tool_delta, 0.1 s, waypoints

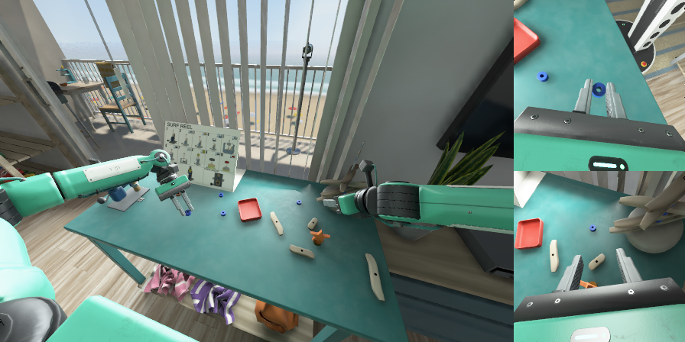R 256 423 386, -19 71 67, 96 0 28, 52. L -261 498 411, 50 70 -52, -71 -1 -70, 21. Base. Head 17 36. Camera 600, 0 61 79, 100 1 0

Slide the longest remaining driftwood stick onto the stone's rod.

R493492488514499487500 L533458505506501495479 B500500500 E497500
